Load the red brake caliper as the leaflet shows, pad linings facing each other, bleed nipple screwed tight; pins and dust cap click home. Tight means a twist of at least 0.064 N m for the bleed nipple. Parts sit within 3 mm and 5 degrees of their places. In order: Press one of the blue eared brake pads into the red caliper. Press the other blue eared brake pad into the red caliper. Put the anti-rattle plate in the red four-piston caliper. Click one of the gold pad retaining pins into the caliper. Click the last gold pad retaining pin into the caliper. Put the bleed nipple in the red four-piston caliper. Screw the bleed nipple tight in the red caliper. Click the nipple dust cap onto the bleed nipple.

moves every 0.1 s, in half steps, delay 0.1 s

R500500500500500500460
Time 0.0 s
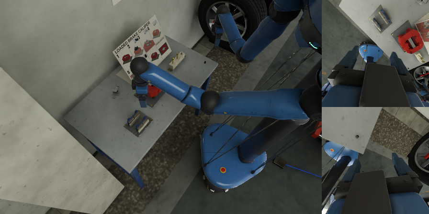C561 R589783535500600500501500600094e614737460 L476729388500600500501500600094e546696360

R490500487500498500460 L508512491501500504500
R472500469500492500460 L523530478503500510500
R454498447500486500500 L541548462507500517500
R439498433500484500460 L552560450508500520500
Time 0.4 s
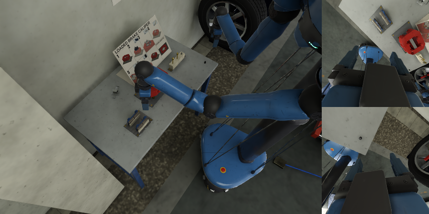C561 R585783531500600500497500600075e614737458 L479734385495600502502498600094e550702359

R433498425500482500460 L558566444509500522500
R433498425501482502461 L561568446509500522500
R433500425499482503500 L561566446507500521500
R431502425498480501500 L562560445506500519500
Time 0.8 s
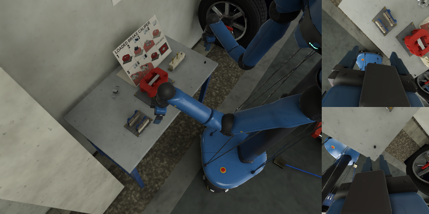C561 R570783514500600501484499599018e614739450 L492748373478597508502492600094e570724348

R429500428498480501500 L566554442503500518500
R431500425498482501500 L568548437501500516500
R431500425498482501500 L570544434500498515500
R431500425501480502500 L573538433499498511500
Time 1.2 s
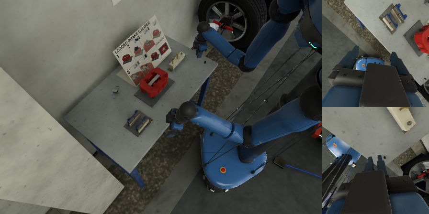C561 R555783498501600500470500595015e614739446 L506760360465593511504490599094e595736339

R431500425501480502500 L575532431497498509500
R428500424498482501500 L577528430495498510500
R429500426498482501500 L577524430492498509500
R429500428498482501500 L579522429492498507500
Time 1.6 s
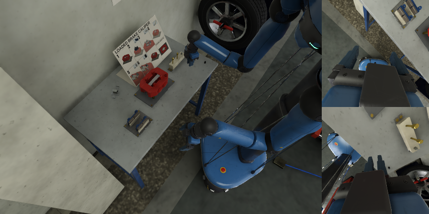C561 R540783481501600501456500590015e611739446 L523767345458590508503493600094e620739333

R429500426498480501500 L579520429494498506500
R429498426499480503500 L577520430494498506500
R429500426499482503500 L563518441493498504500
R429500426498482501500 L546512459495498504500
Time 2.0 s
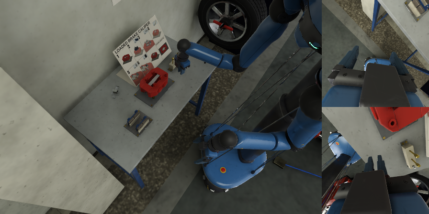C561 R525783465500600500444500583015e603737446 L540771330453588503502498600094e644736335

R429500426500482500500 L526506477
R429500426500482500500 L510502491498500501500
R429500426498480501500 L499502498
R429498426498480501500
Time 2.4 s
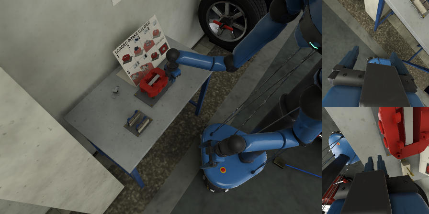C561 R510783448501600501433500574015e590734443 L545772325452588501502500600094e651733339

R431498425499482503500
R433498427499482503500
R446498439500484500500
R462498457500490500500
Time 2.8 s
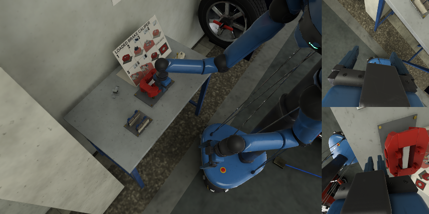C561 R495783432500600500423500564015e576728438 L545772325452588501502500600094e651733339

R478500477498494501500
R491498492
hold
hold
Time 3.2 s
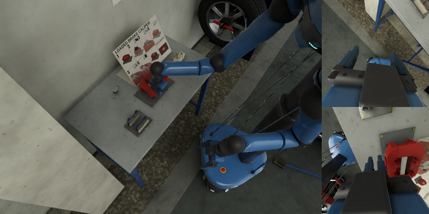C561 R491783427501600500420501560015e570724436 L545772325452588501502500600094e651733339

hold
R500500500 B502501500
B506504500
B513509500
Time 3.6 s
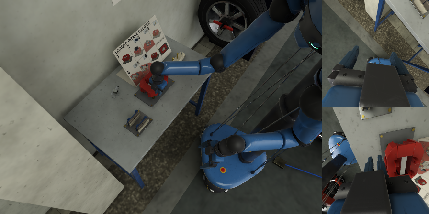C561 R491783427500600500420500561015e570724435 L545772325452588501502500600094e651733338

B519513500
B525517500
B529520500
B532522500
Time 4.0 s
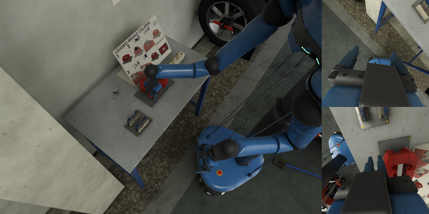C561 R482783421500600499420500561015e562724430 L536772319452588501502500600094e643733333

B534523500
B535524500
B535524500
B533522500
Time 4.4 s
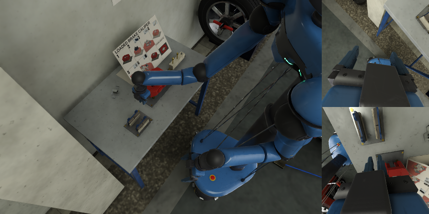C561 R466783411500600500420501561015e547724420 L520772309452588501502500600094e628733323

B530520500
B526518500
B522515500
B516511499
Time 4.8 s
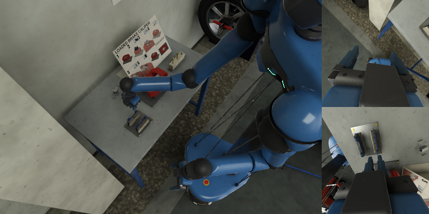C561 R453784402501600500420501561015e534724412 L507773300452588501502500600094e615733315

B510507500
hold
hold
R505500503
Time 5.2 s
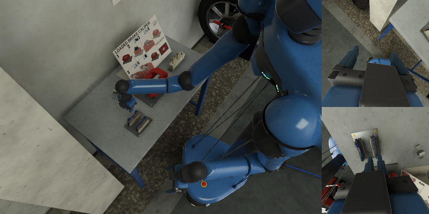C561 R449784400501600500420501561015e529724408 L503773298452588501502500600094e610733311

R503516503
R501536502
R500550500
R503556501
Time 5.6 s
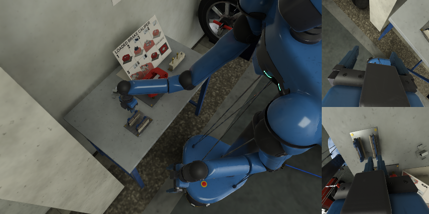C561 R450789400500600500420501561015e529724408 L504772298452588501502500600094e610733311

R503546501
R503528501
R503512501
hold
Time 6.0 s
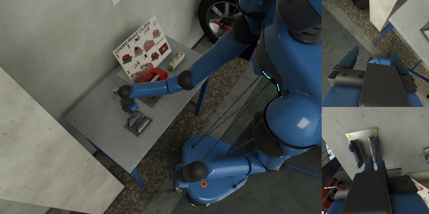C561 R451797401501600500420501561015e528724408 L504772298452588501502500600094e610733311

hold
hold
hold
hold
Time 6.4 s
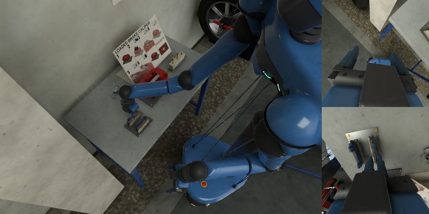C561 R451798401500600500420501561015e529724409 L504772298452588501502500600094e610733311

R500498500
R497498499
hold
hold
hold
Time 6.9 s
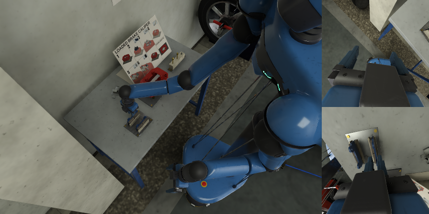C561 R450797400500600500420500561015e528723408 L504772298452588501502500600094e610733311

hold
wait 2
R502516499
R500534500
R498538501
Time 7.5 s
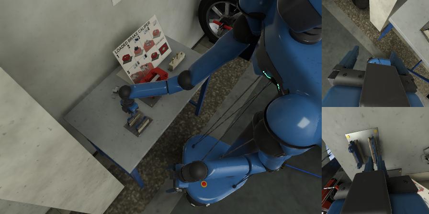C561 R450799400500600500420501561015e528723408 L504772298452588501502500600094e610733311

R498536501
R500526500
R502516499
R500508500
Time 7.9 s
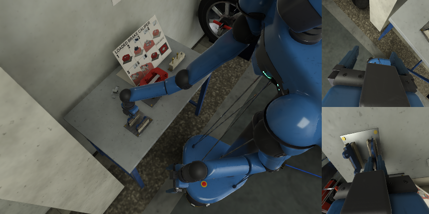C561 R450807400501600500420501561015e525721408 L504772298452588501502500600094e610733311

hold
hold
R500500500500500500485
hold
hold
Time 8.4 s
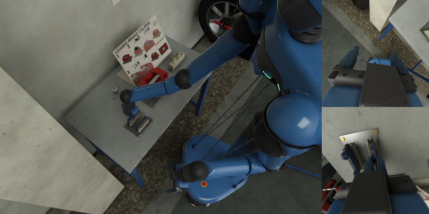C561 R450808400500600500420501561015e524721408 L504772298452588501502500600094e610733311

hold
hold
hold
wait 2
R502482499
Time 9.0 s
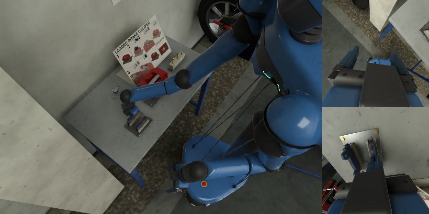C561 R450808400500600500420500561005e524721408 L504772298452588501502500600094e610733311

R502462499
R499442498500500500500
R501430502
R505420511
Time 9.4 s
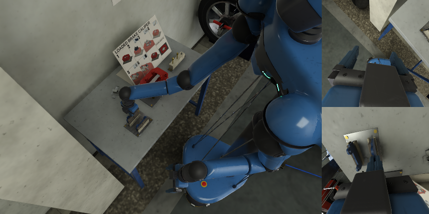C561 R450799400500600500420500561005e528723408 L504772298452588501502500600094e610733311

R512418526
R522434552
R534452575
R539464586
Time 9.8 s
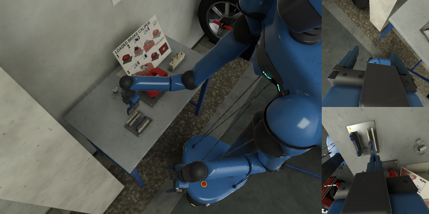C561 R454783409500600500420500561005e533727411 L504772298452588501502500600094e610733311

R538466587
R538466587499500498500
R539468586
R539472586
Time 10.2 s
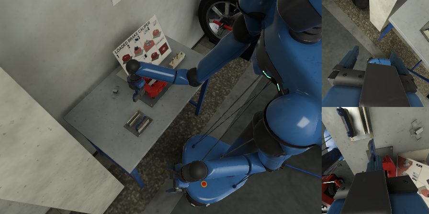C561 R462776428501600499420501561005e539730417 L504772298452588501502500600094e610733311

R540478588
R541486590
R541492590
R540496588
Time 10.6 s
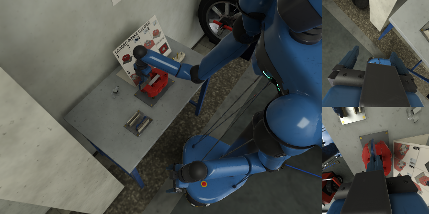C561 R471773447501600499420501561005e544732423 L504772298452588501502500600094e610733311

R538498582
R529504560
R516506537
R507502517
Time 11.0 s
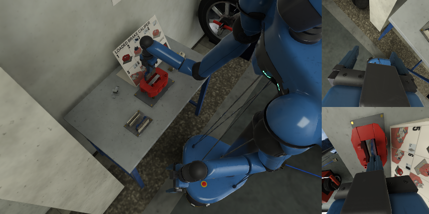C561 R478773463501600499420501561005e547732429 L504772298452588501502500600094e610733311

R501498504
hold
hold
hold
